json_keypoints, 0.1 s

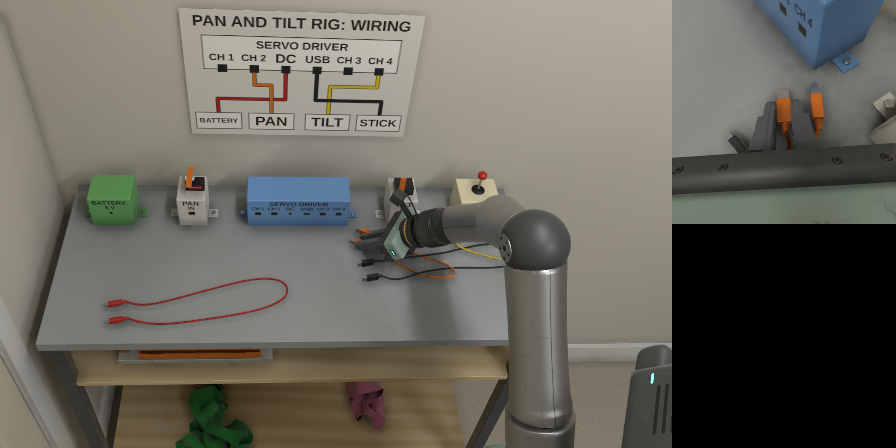R 563 -269 16, 74 16 -65, 20 -98 -1, 14. Camera 88 599 1154, 36 -57 -74, -80 -60 7
{"arm": {"points": [474.3, -287.3, 94.5, 559.9, -252.1, 16.3, 566.5, -285.2, 16.0]}}

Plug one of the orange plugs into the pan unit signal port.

{"arm": {"points": [474.7, -287.5, 99.1, 560.5, -255.6, 20.3, 565.9, -282.5, 20.1]}}
